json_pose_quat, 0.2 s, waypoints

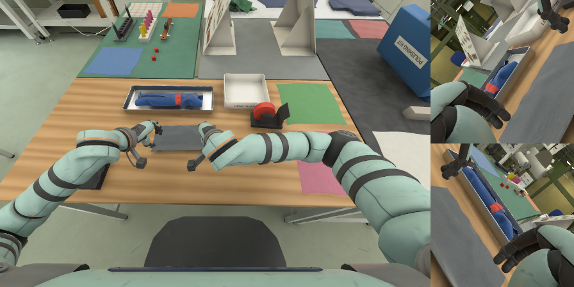R 418 33 895, 21 5 -98, 93 31 21, 33, tips 13 17 104, 18 62 106, 3 62 105. L 425 201 894, 20 -5 -98, -93 32 -21, 33, tips 13 -16 105, 17 -62 105, 3 -63 105. Base. Head 0 52. Camera 133 1 1349, 51 0 -86, 0 -100 0
{"right": {"position": [0.418, 0.033, 0.895], "rotation": [0.071, 0.582, 0.806, 0.082], "gripper": 0.033, "thumb": [0.013, 0.017, 0.104], "index": [0.018, 0.062, 0.106], "middle": [0.003, 0.062, 0.105]}, "left": {"position": [0.425, 0.201, 0.894], "rotation": [0.069, -0.580, 0.808, -0.080], "gripper": 0.033, "thumb": [0.013, -0.016, 0.105], "index": [0.017, -0.062, 0.105], "middle": [0.003, -0.063, 0.105]}, "base": [0.000, 0.000, 0.000], "head": [-0.001, 0.900]}

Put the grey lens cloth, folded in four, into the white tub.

{"right": {"position": [0.420, 0.042, 0.895], "rotation": [0.054, 0.523, 0.848, 0.062], "gripper": 0.034, "thumb": [0.013, 0.016, 0.104], "middle": [0.003, 0.063, 0.105]}, "left": {"position": [0.439, 0.192, 0.894], "rotation": [0.051, -0.520, 0.850, -0.062], "gripper": 0.034, "index": [0.017, -0.063, 0.105]}}
